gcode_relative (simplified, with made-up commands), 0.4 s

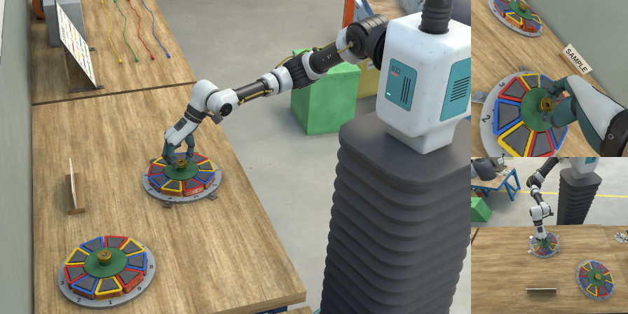R 436 -485 69, 0 0 -100, 100 -3 0, 28, tips 14 25 124, 24 68 125, 6 68 125, -10 42 57, -22 41 52. Base. Camera 1057 851 1093, -43 -70 -57, -85 52 0

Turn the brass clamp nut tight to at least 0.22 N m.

G91 G1 X-0.5 Y0.0 Z-0.7 A-0.1 B0.3 C-39.5 S12.8
M100 (thumb) 1.1 0.1 0.8
M100 (ring) -0.9 0.9 -0.6
M100 (little) -0.6 1.7 -1.8
